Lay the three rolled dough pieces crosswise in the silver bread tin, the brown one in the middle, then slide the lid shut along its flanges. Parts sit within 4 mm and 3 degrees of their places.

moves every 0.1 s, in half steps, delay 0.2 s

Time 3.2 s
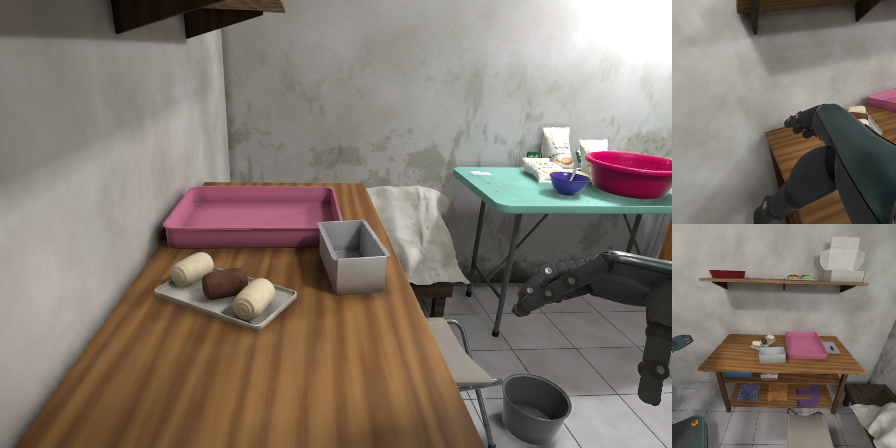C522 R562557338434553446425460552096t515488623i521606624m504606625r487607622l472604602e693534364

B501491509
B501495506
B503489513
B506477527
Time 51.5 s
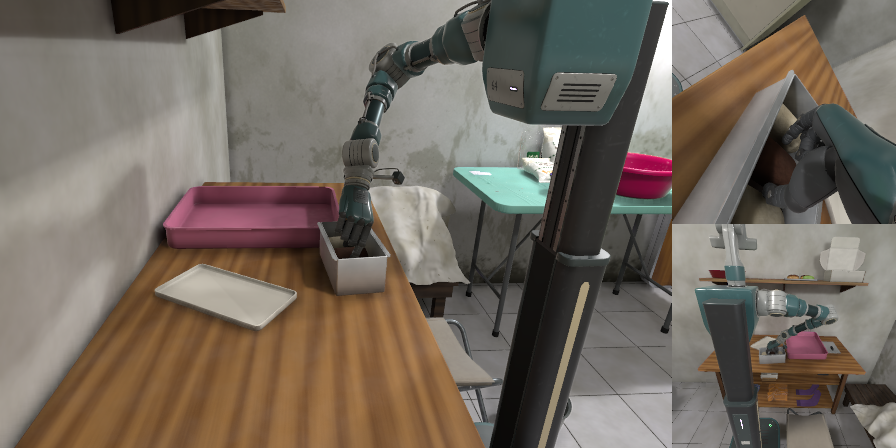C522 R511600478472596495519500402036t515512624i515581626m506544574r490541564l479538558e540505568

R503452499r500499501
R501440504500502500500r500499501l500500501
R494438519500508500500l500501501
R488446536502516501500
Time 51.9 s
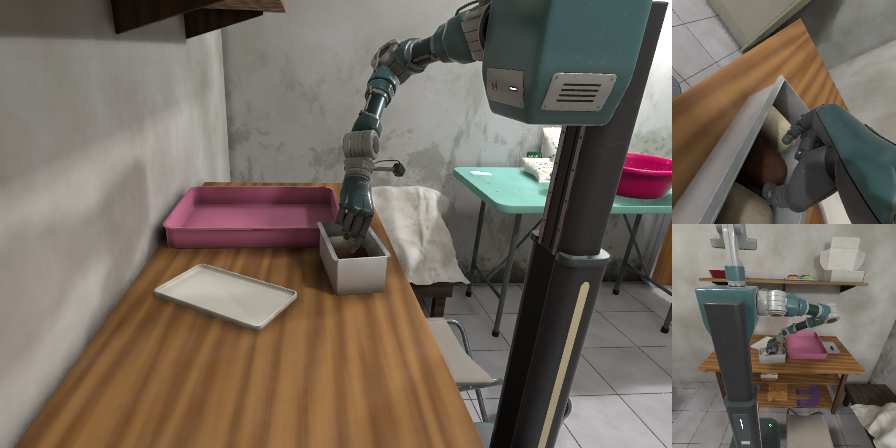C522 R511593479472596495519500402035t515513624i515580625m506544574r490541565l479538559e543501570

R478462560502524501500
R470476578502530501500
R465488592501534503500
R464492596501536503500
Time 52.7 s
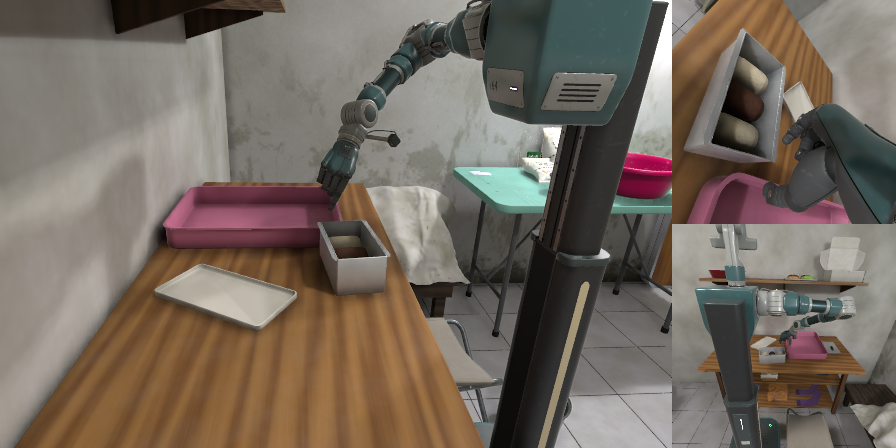C522 R499581510471595507480501402034t515513624i515580625m506544574r490540566l478539560e566488580

R463492597501538503500
R463492597501536503500
R462494597501536503500e520496502
R462498595502536501500e513500500
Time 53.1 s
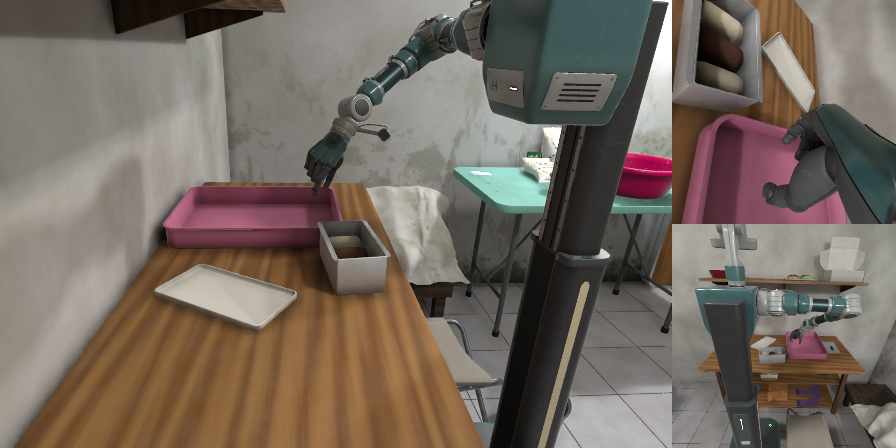C522 R491579531473595515455501411034t515513624i515580625m506544574r490540566l478539560e572485581

R462500595504538501500e503502499
R462504597504538501500e494502498
R462510597501536503500
R462514597501536503500
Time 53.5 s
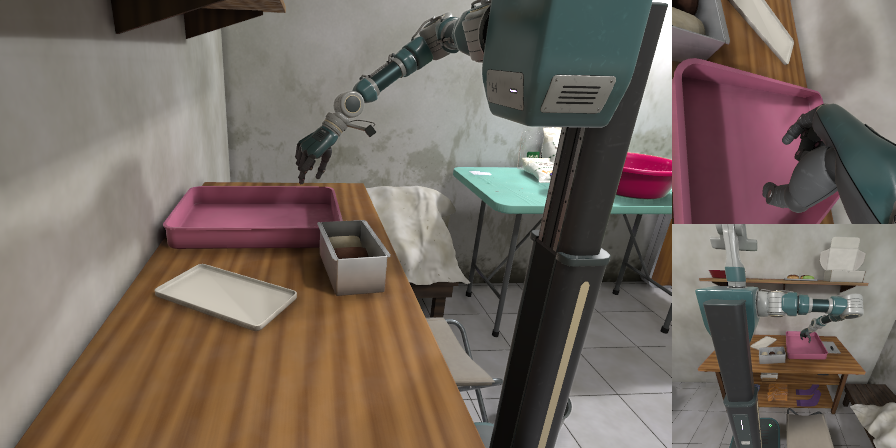C522 R483579552477595522433501426034t515513624i515580625m506544574r490540566l478539560e573485581

R464516596503536503500
R462514595503536503500
R462514595502536501500
R462514595502538501500e456512494
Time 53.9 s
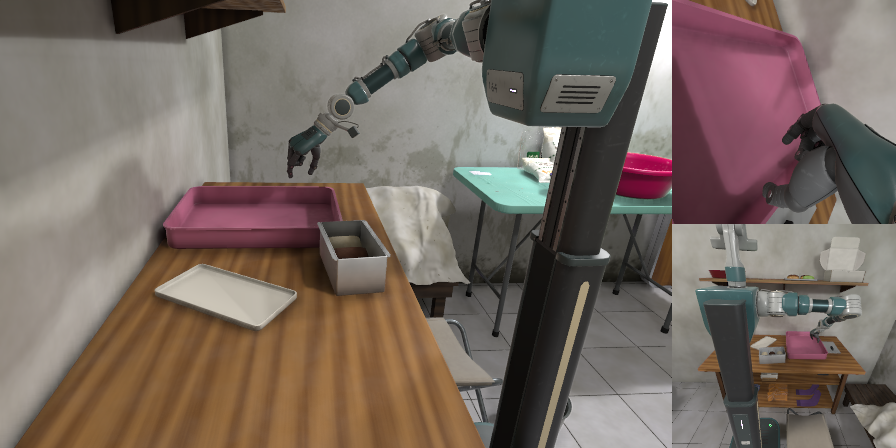C522 R474582574482594528416501446034t515513624i515580625m506544574r490540566l478539560e568487580

R462514595502536501500e449514489
R462512597503536503500e446518486
R463516593503536503500e441526482
R467520586503534503500
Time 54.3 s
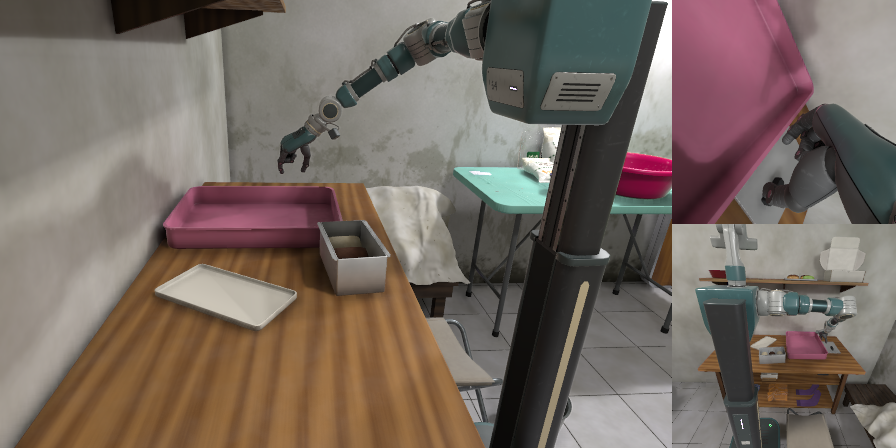C522 R466585594490594532405500470034t515513624i515580625m506544574r490540566l478539560e559491578

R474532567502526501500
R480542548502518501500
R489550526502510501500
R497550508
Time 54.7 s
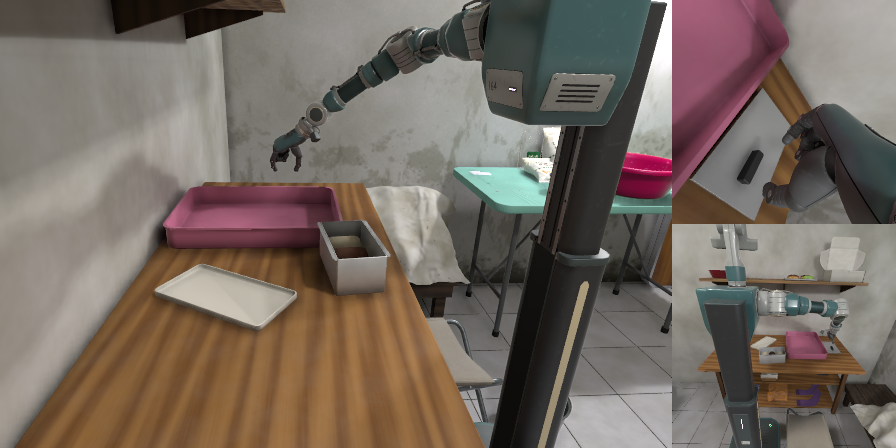C522 R459591612496594534400499491034t515513624i515580625m506544574r490540566l478539560e547499573

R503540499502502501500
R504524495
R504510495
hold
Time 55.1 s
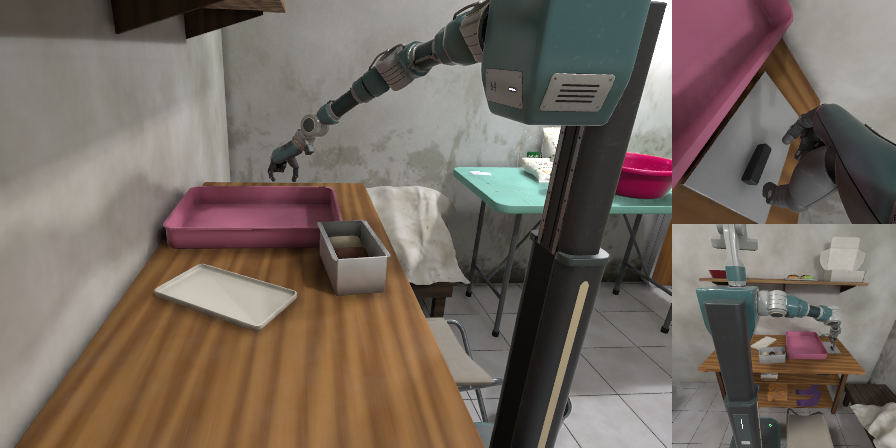C522 R458601615497594535400499495034t515513624i515580625m506544574r490540566l478539560e544507569

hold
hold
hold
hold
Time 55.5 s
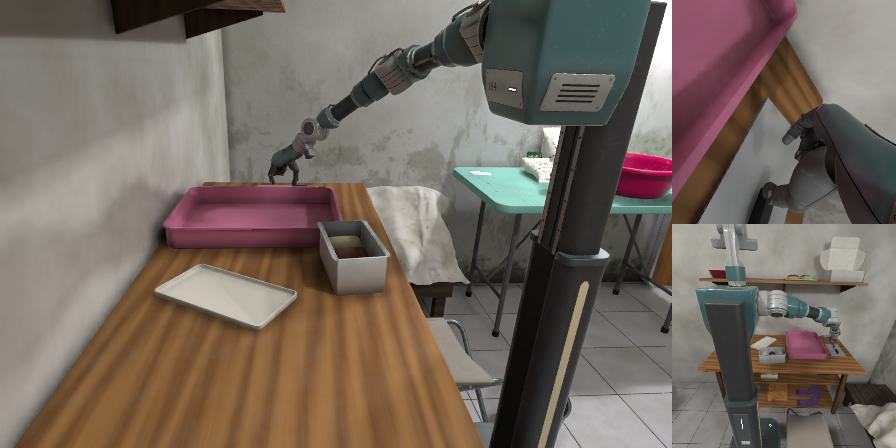C522 R458602615497594535400499495034t515513624i515580625m506544574r490540566l478539560e544508569

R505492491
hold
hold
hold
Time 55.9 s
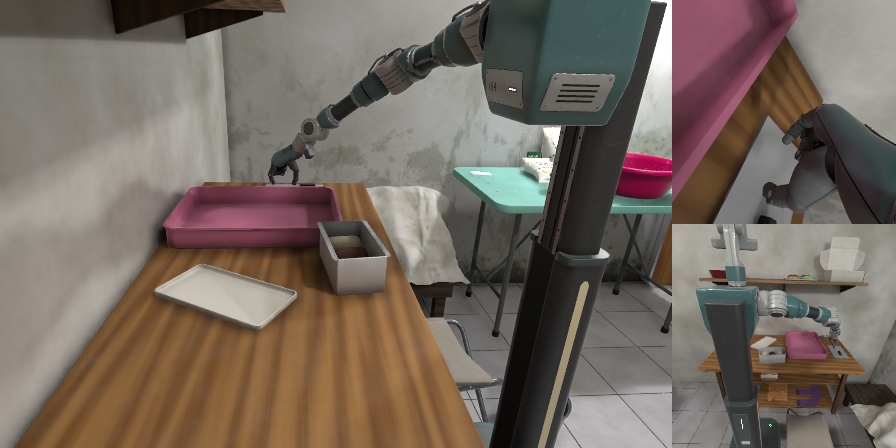C522 R459602614497594535400499495034t515513624i515580625m506544574r490540566l478539560e544507569

R509494497t500496500i500504500
R520492504t500493500i500508500
R535490516
R546490521
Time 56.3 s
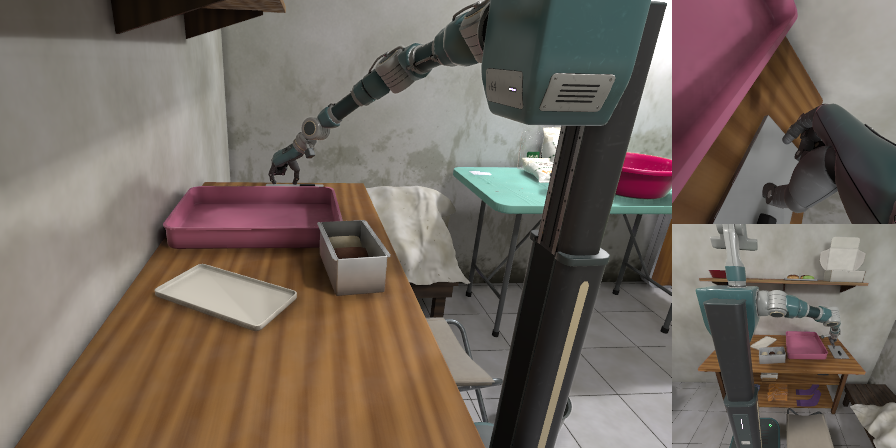C522 R460602615497594535400499495039t515510624i515584625m506544574r490540566l478539560e545507570

R553490526502500501500
R554490528
R553492526
R549494525501500498500
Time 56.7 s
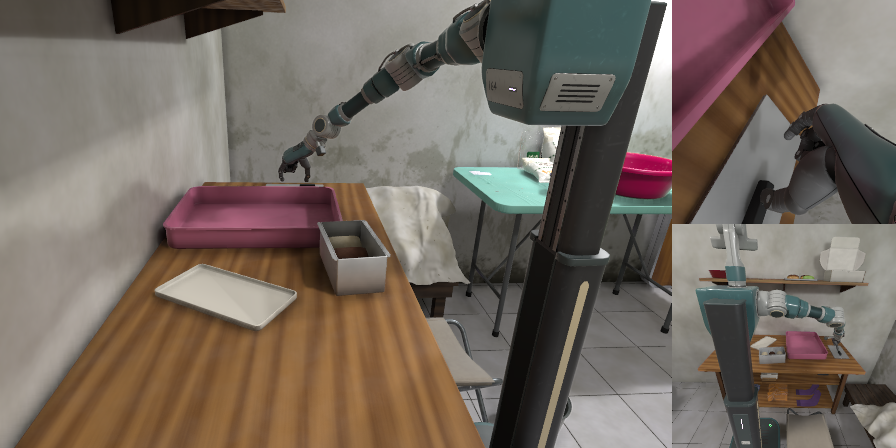C522 R470601622497593536400499495045t515506624i515588625m506544574r490540566l478539560e553505574

R536504518
R522516509
R510526501
R503528497
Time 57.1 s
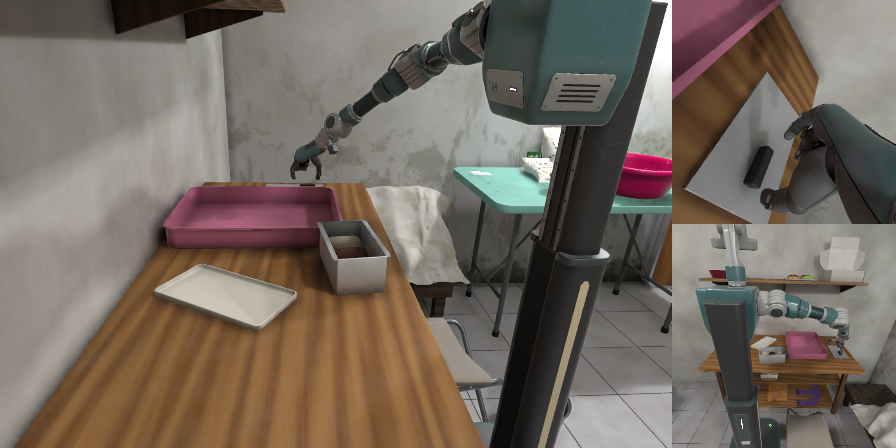C522 R478602626498593536400500495045t515506624i515588625m506544574r490540566l478539560e558506575

R501524496
R503514497
R503504497502500501500
hold
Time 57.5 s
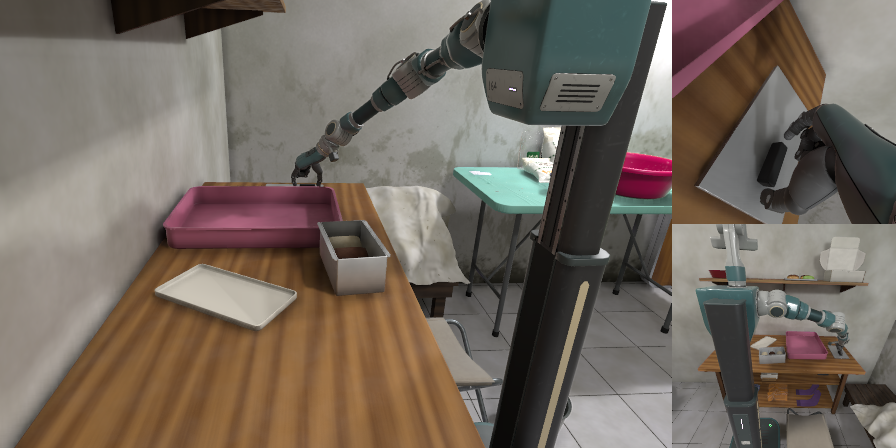C522 R478608627499593536400500495045t515506624i515588625m506544574r490540566l478539560e556512573

hold
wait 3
R501498498
hold
hold
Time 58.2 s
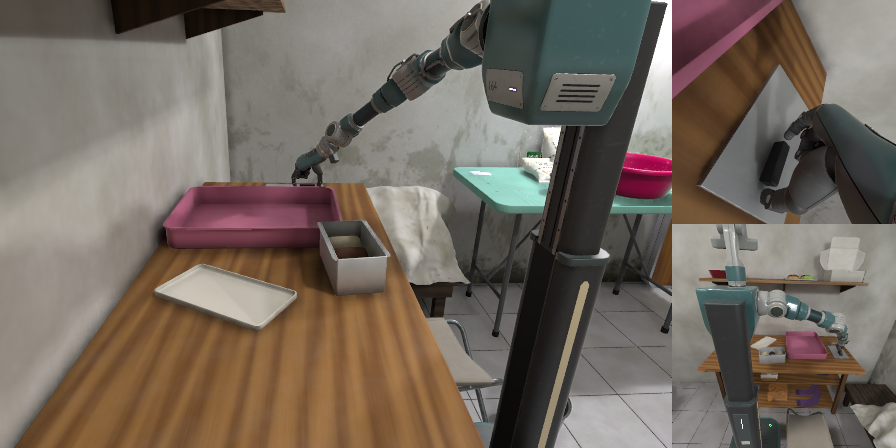C522 R478608626498593536400500495045t515506624i515588625m506544574r490540566l478539560e556512573

hold
Rt500505500i500495500
Rt500507500i500493500
hold
Rt500505500i500494500
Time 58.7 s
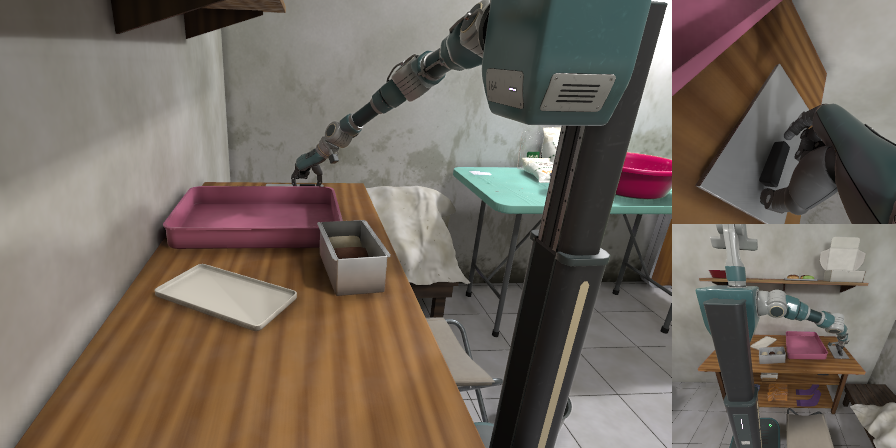C522 R478609627498593536400500495042t515508624i515586625m506544574r490540566l478539560e556513572

Rt500498500i500495500
Ri500495500
Rt501507500i501493500m500500499r500500499l501500499
Rt501517499i502486499m500500497r500500497l501500497
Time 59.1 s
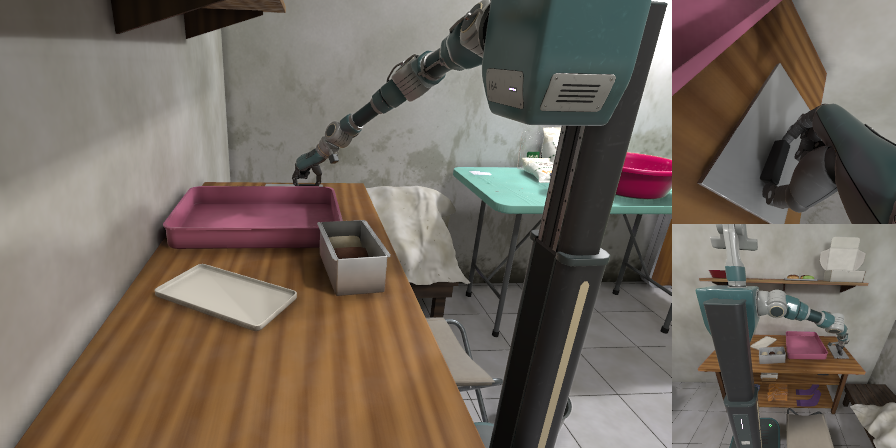C522 R478609627498593536400500495036t515511624i515579625m506544574r490540566l478539560e556513572

Rt502524497i503480497
R503488497t501522497i502480496m500500497r500500497l501500497
R501478496t501523496i502477495m500500497r500500497l501500498
R501456496m500500497l500500498
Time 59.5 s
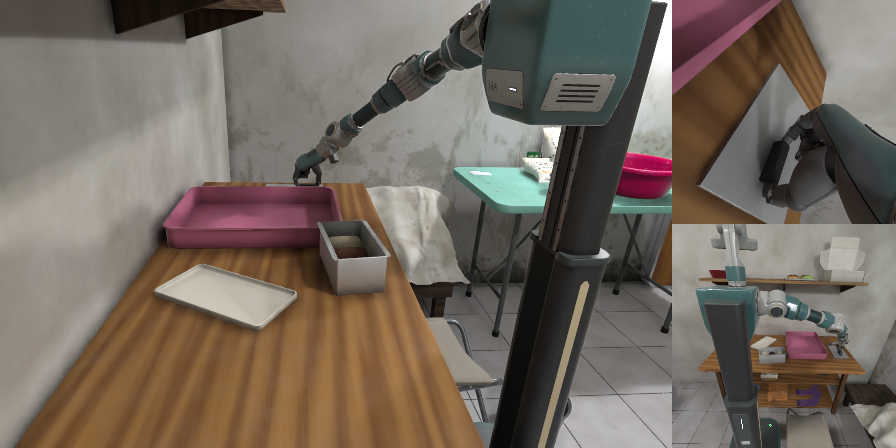C522 R478608627498593536400500495033t515513624i516577625m506544572r490540563l479539557e556512573

R502436494m500500497r500500497l500500498
R502414494
R503406491500498500500m500500497r500501497l500501498
R506414483500492500500
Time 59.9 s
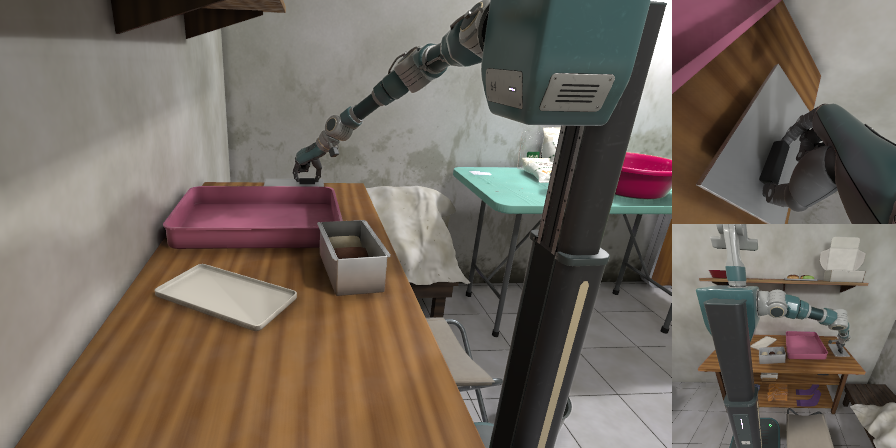C522 R478599627498593536400500495032t515513624i515577625m506544568r490540560l479539554e560501577

R508432469498484499500m500500497r500501498l500501498
R511454455497476501500
R514472446499468502500
R516486438500464500500m500501498r500501499l500501499
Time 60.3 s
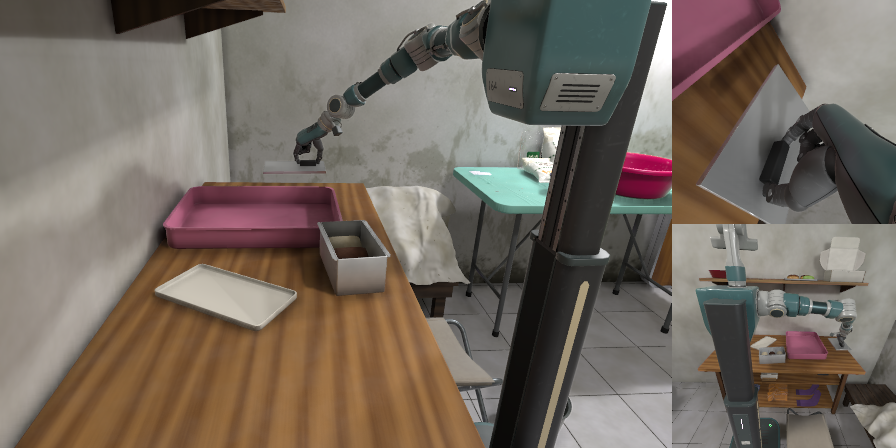C522 R479584623495593536401500487032t515513624i515577625m506544565r490541558l478541552e567489580

R517490436500462500500
R518494441500464500500
R516494446500466500500t502522496r499501499
R516494446500466500500
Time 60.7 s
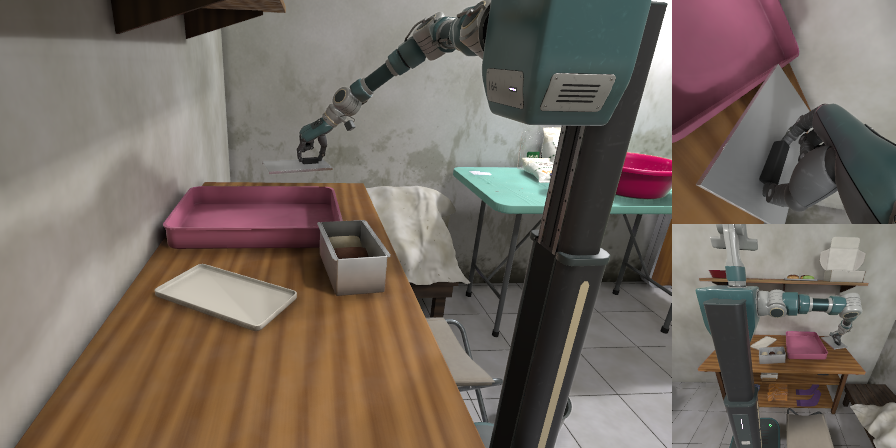C522 R482581611486593534407500462033t515513624i515577625m506545563r490542557l478542551e571484580

R516494444500464500500
R520494441498462499500
R518494439497462501500
R518494439499462502500
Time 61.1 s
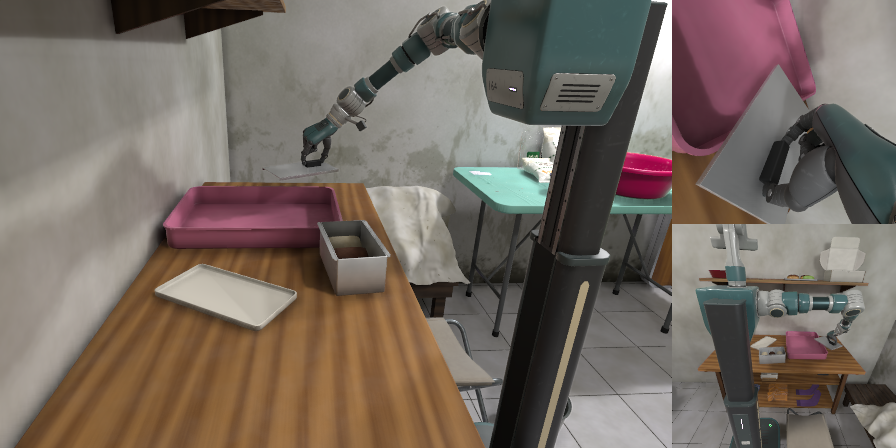C522 R485581600479593530420501440033t515513624i515577625m506545562r490542556l478542551e573481581

R518496439500462500500
R518498439501460498500
R518498441498460499500
R516500440498462499500
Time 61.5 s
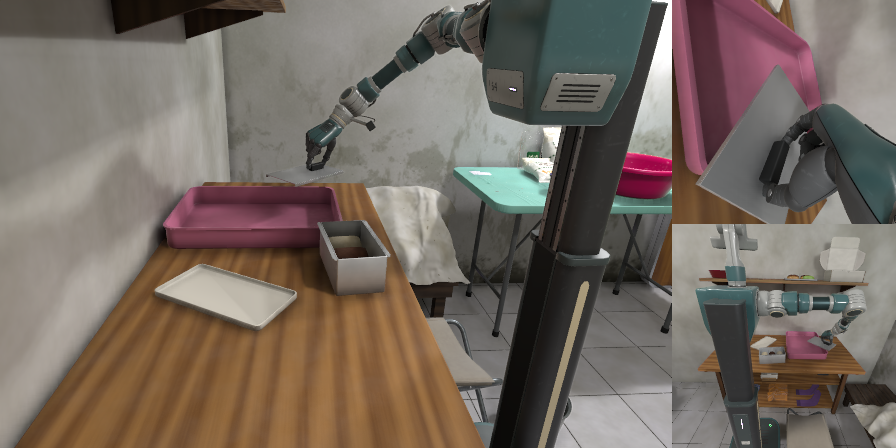C522 R488580588472593522439501421033t515513624i515577625m506545562r489542556l478542551e575481581

R518500439500462500500
R517500436500462500500
R518500439498462499500
R518502441498460499500
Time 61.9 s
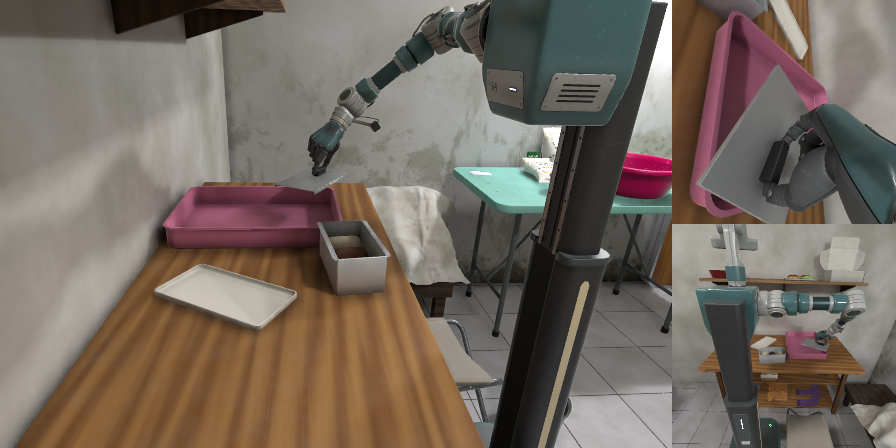C522 R491581575467593514464501407033t515513624i515577625m506545562r489542556l478542551e575481581

R518502441500460500500
R516502440500462500500
R516502438498462499500
R516504440498464499500
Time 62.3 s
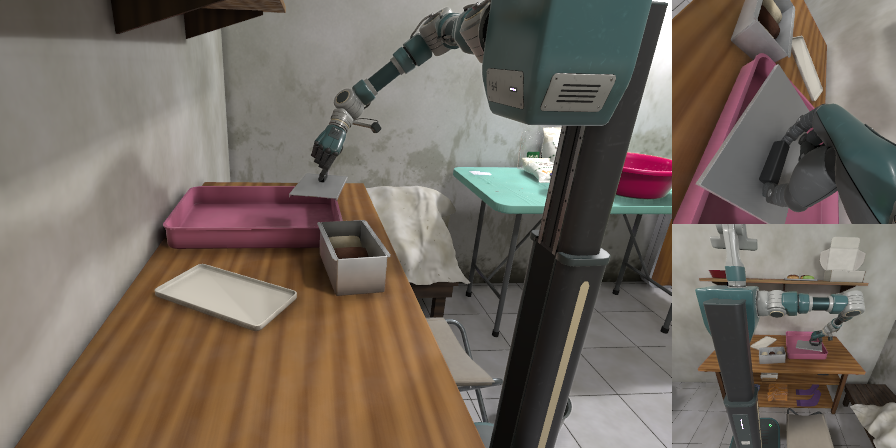C522 R494582562464593504491501400033t515513624i515577625m506545562r489542556l478542551e573483581

R517510442499470502500
R515514448500478500500
R512516458500486500500
R508516469498492499500
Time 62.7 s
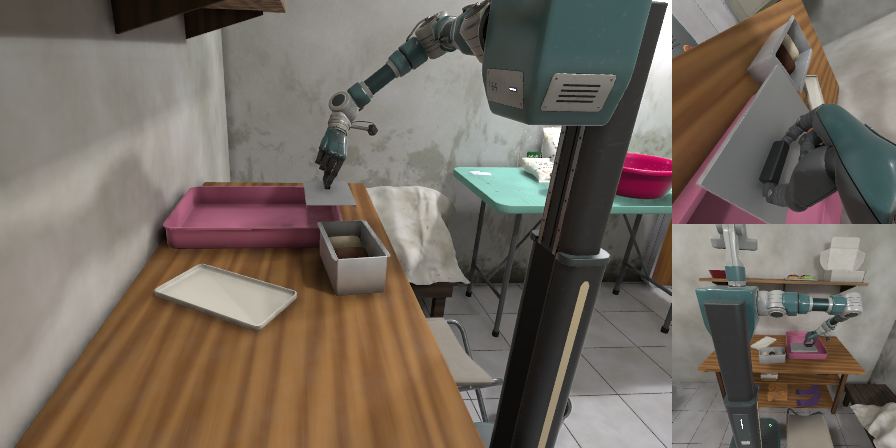C522 R497584550464593495515500401033t515513624i515577625m506545562r489542556l478542551e570485580

R507514479
R504506487
R504500493
hold
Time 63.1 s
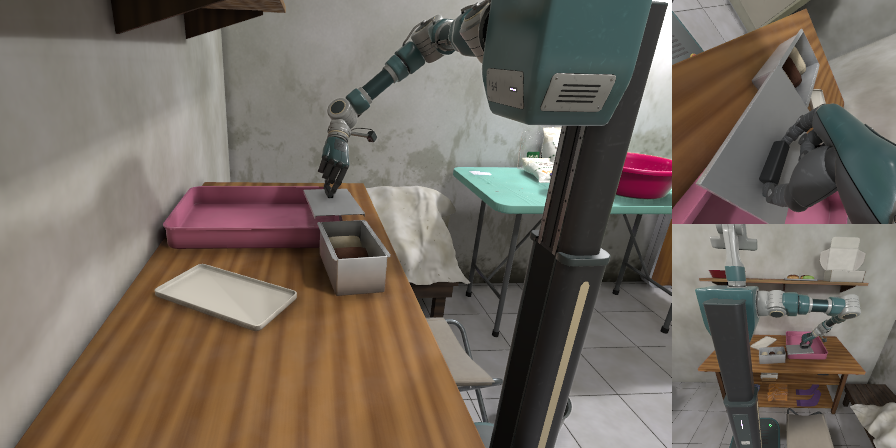C522 R498587544465593492520499402033t515513624i515577625m506545562r489542556l478542551e568487580

R503498499
hold
hold
hold
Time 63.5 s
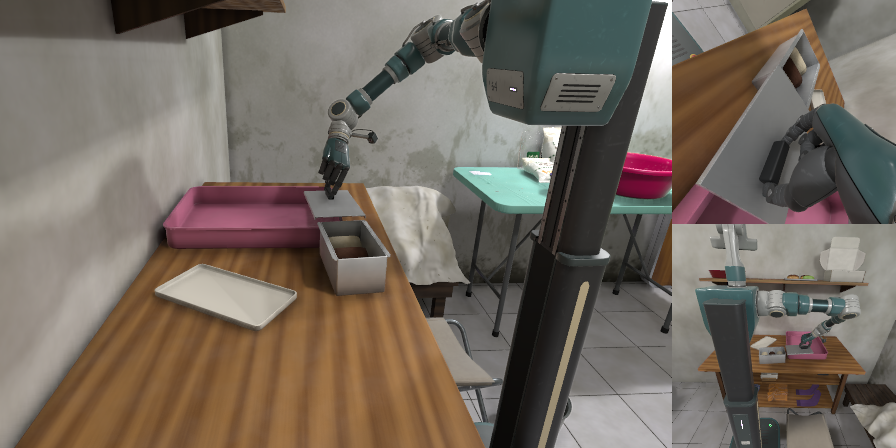C522 R498587544465593492520499402033t515513624i515577625m506545562r489542556l478542551e568487580

R501498498
hold
hold
R503498499
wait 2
R502498494
R502498488
R504498482501500498500
R505500478
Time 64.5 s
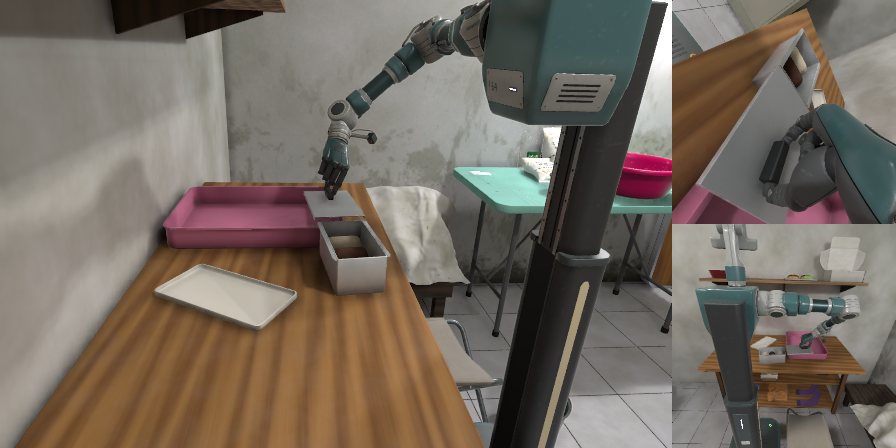C522 R498587544465593492520499402033t515513624i515577625m506545562r489542556l478542551e568488580

R505502478
R505502478
R508502475
R509502473
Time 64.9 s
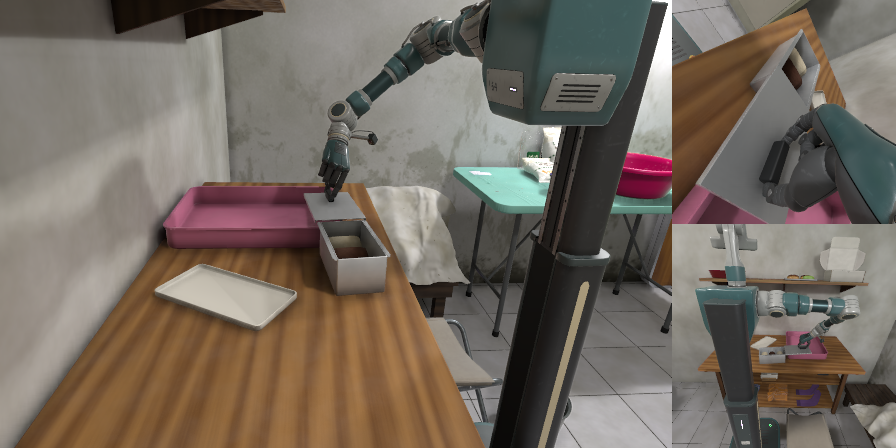C522 R498588540466594493520500402033t515513624i515577625m506545562r489542556l478542551e567488580

R506500475
R504498480
hold
hold
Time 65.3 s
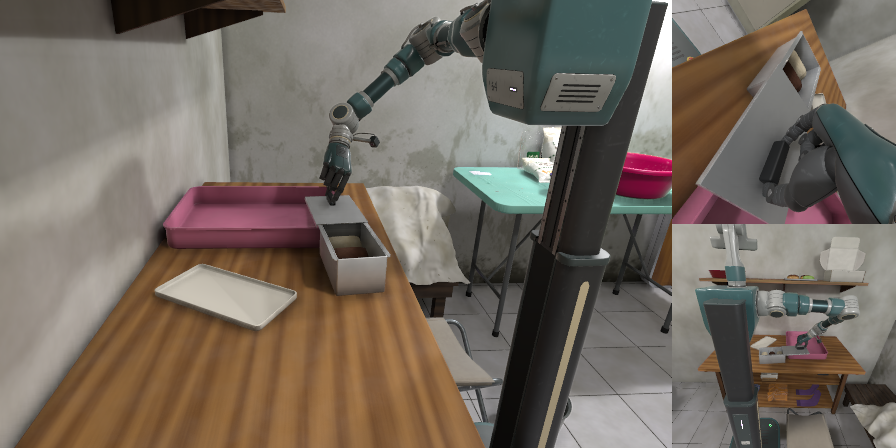C522 R499589535466594493520500402033t515513624i515577625m506545562r489542556l478542551e567489580

R503498499
hold
R503498497
R504498493
R504498487
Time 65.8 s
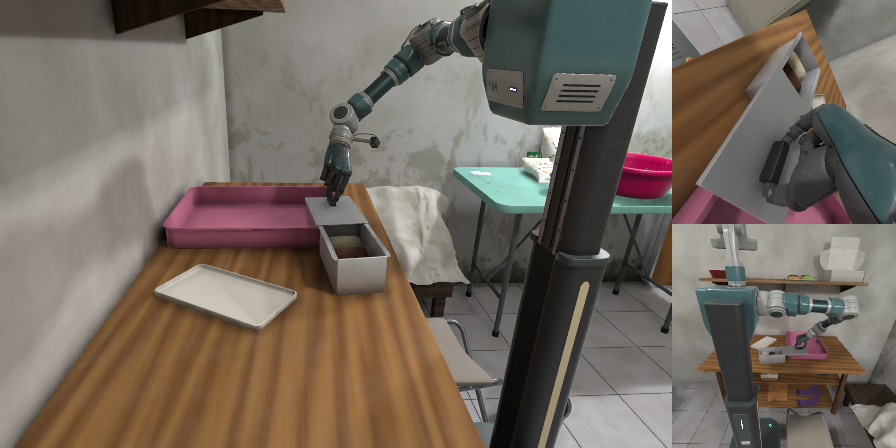C522 R500589534466594492520499402033t515513624i515577625m506545562r489542556l478542551e567489580

R506498477
R508498463
R512498451500498500500
R513498441
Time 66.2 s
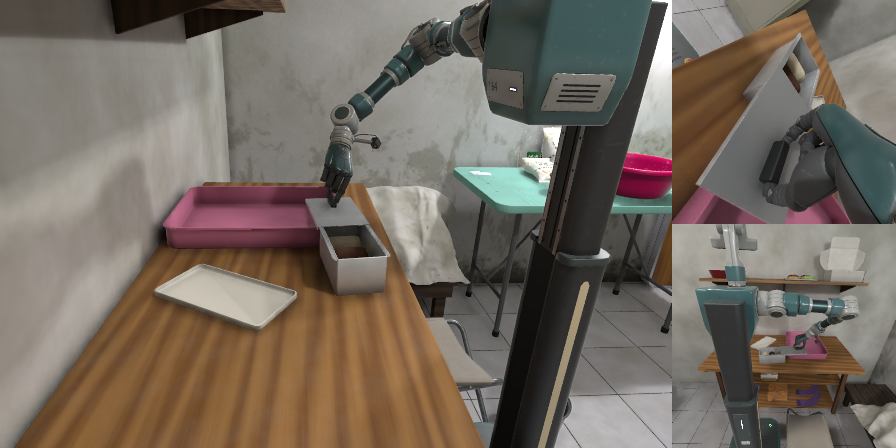C522 R500589530466594492520499402033t515513624i515577625m506545562r489542556l478542551e567489580

R515498435
R516498434
R516498434
R516498434
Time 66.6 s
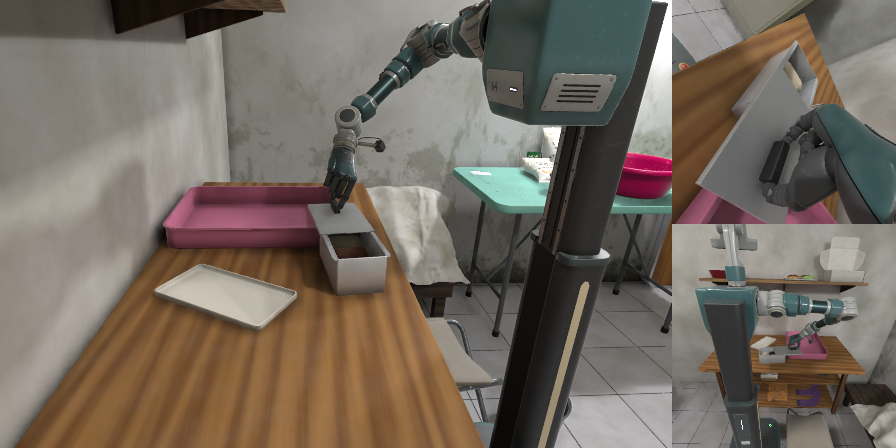C522 R503589518466594492521499402033t515513624i515577625m506545562r489542556l478542551e565491579

R516498434
R514498433e475512494
R513498435
R514498439
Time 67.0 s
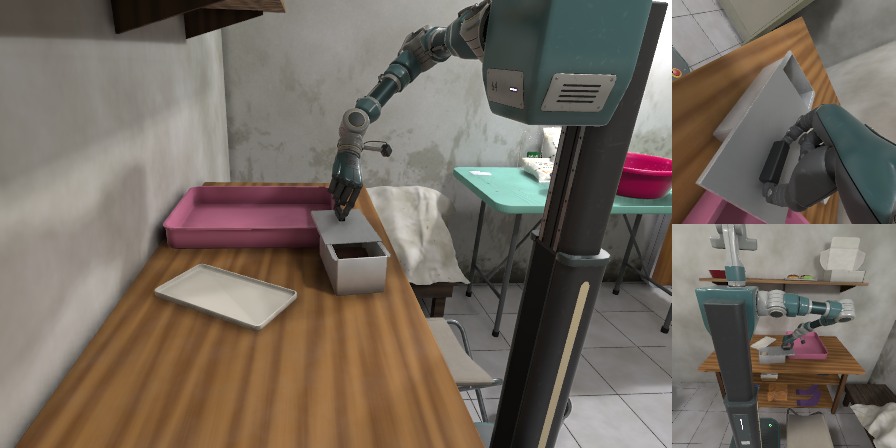C522 R506589504466594492521499402033t515513624i515577625m506545562r489542556l478542551e561494578

R514500446
R513498456
R509498465498500499500
R506498475
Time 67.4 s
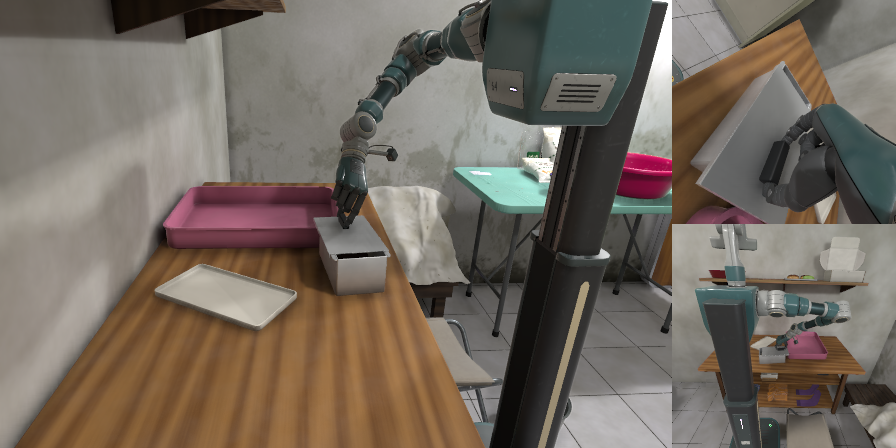C522 R508589493466594492521499402033t515513624i515577625m506545562r489542556l478542551e556497576

R506498483
R506500489
hold
hold
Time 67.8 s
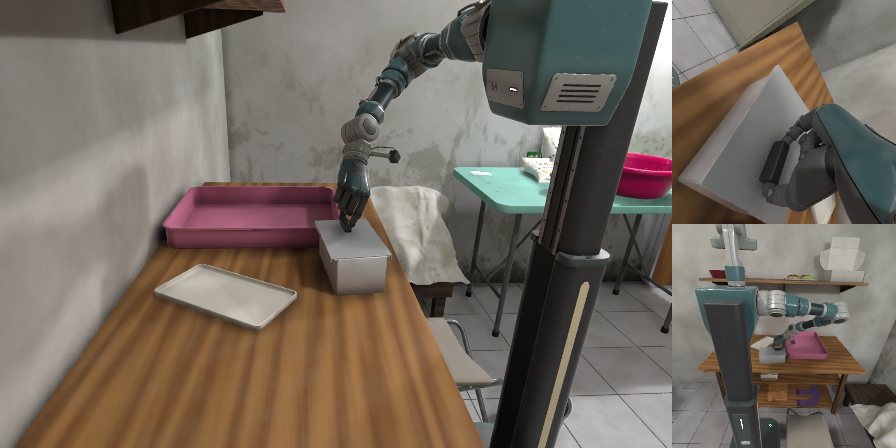C522 R509589490466594491521499402033t515513624i515577625m506545562r489542556l478542551e554499576

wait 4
R503500497
hold
hold
Rt500511499i501488498
Rt501500500i500499500
Rt500499500i500501500
Rt500499500i500502500
Rt500499500i500502500
Rt500498500i500502500
Rt500493500i500508500m500499504r500500503l501498502
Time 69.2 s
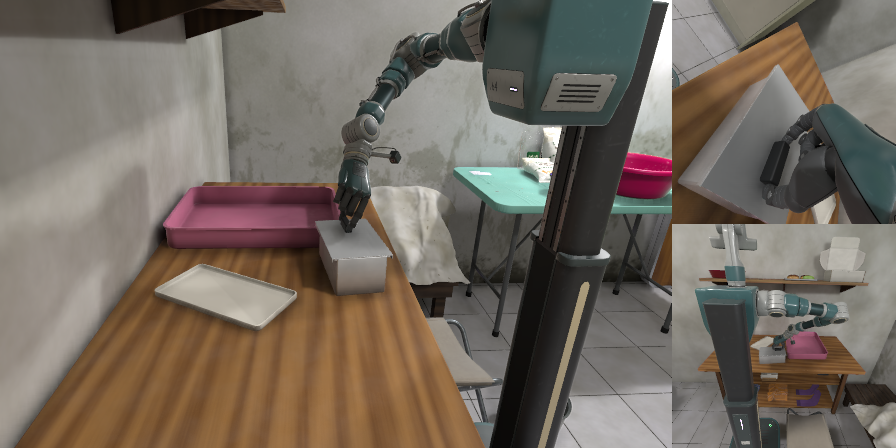C522 R509589490466594491521498402037t515511624i515580625m506545562r489542556l478542551e554499576

Rt500494500m500499506r500499504l501498503
Rt500497500m500500507r501497504l501498506
Rm500500506r500499505
R503496497m500500506r500500504l500500502
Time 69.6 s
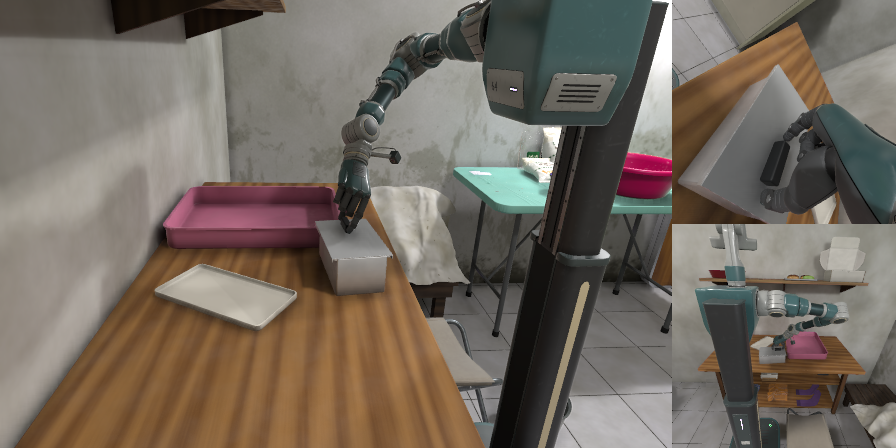C522 R509589490466594491521498402046t515505624i515587625m506544568r490541560l479539554e554499576

R503490497r500500504l500500502
R503480497r500500502
R505468497r500500502
R516456497501500498500l500500502
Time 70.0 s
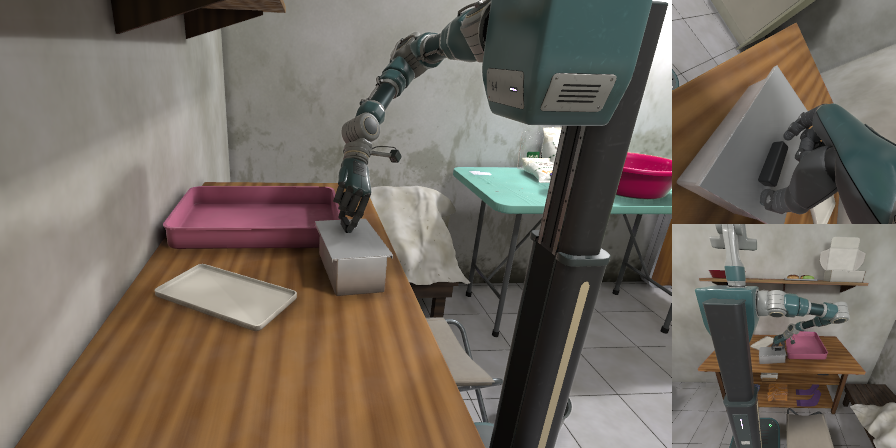C522 R509587490466594491521498402045t515506624i515588625m506544574r490540565l478539558e555498576

R530448499499500497500
R546446501497500495500
R560448503496500494500l501500500
R565452502494500494500
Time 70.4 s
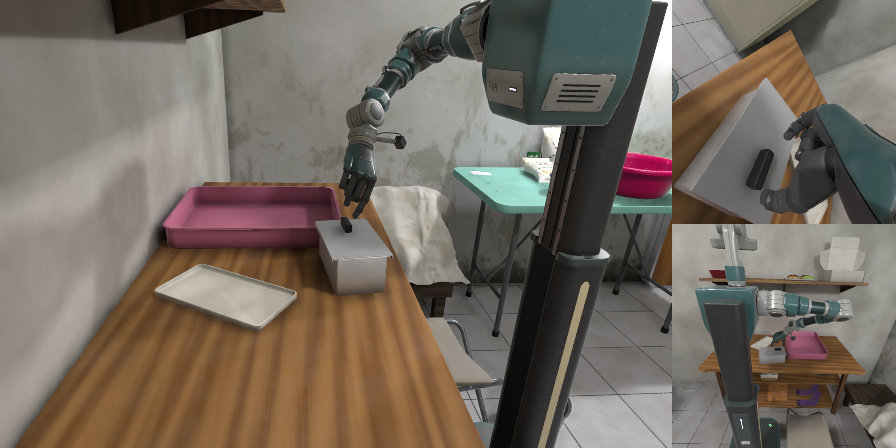C522 R514577490468594490521497402045t515506624i515588625m506544574r490541566l478539560e561492578

R563456502494500494500
R551466500496500494500
R534478499497498495500
R518488497
